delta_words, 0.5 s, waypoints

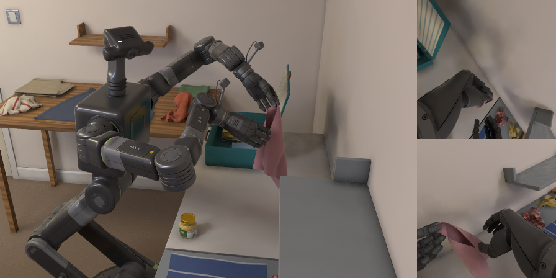R 173 629 1340, 63 58 52, 64 0 -77, 32, tips 15 23 124, 21 70 125, 4 70 125, -13 71 121, -28 73 109. L 224 561 1424, 34 35 -87, -61 -62 -49, 0, tips 13 -48 124, 22 -51 126, 4 -52 128, -12 -47 122, -27 -49 109. Base. Camera 951, 0 44 90, 100 0 0

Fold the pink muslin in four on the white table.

R near 1 close 1t500500500l500500500 L right 0 tipaway 0t508461477i496524488m502517491r500500500l500499500 B500500500
